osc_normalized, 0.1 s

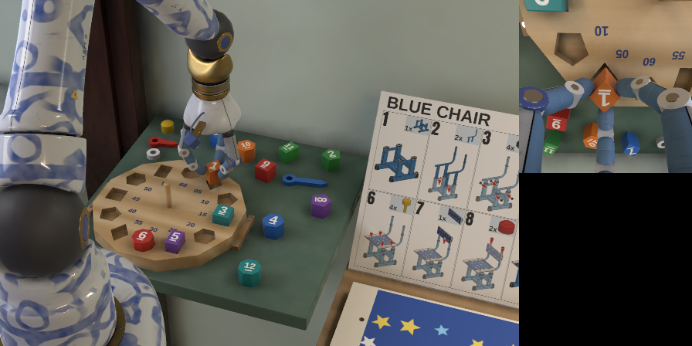R 520 -32 58, 1 1 -100, 51 86 2, 26, tips 0 -22 146, 18 10 146, -19 11 147. Base. Camera -544 -453 935, 75 24 -62, 30 -95 0

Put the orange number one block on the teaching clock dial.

[0.000, -0.001, -0.015, -0.014, -0.001, 0.000, 0.84, 0.000, 0.000, 0.000, 0.000, 0.000, 0.000, 0.000, 0.000, 0.000, 0.000, 0.000, 0.000]
